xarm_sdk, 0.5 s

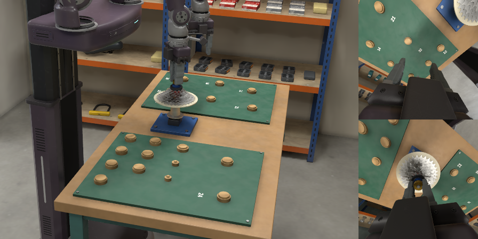R 342 -23 168, 0 0 -100, -73 69 0, 23. L 345 217 197, 1 0 -100, -83 -56 -1, 67. Base. Camera 863 -1600 793, -28 86 -42, 95 32 4
right.set_servo_cartesian([341.8, -23.3, 167.7, -179.9, -0.2, -133.5])
right.set_gripper_position(211)
left.set_servo_cartesian([344.7, 217.0, 197.4, -179.7, -0.3, -55.9])
left.set_gripper_position(606)
base.move(0.0, 0.0, 0.0)

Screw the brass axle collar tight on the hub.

right.set_servo_cartesian([341.6, -22.3, 167.4, -180.1, 0.1, -126.5])
right.set_gripper_position(310)
left.set_servo_cartesian([344.5, 216.8, 197.5, -179.6, -0.2, -55.9])
base.move(0.0, -0.2, 0.0)
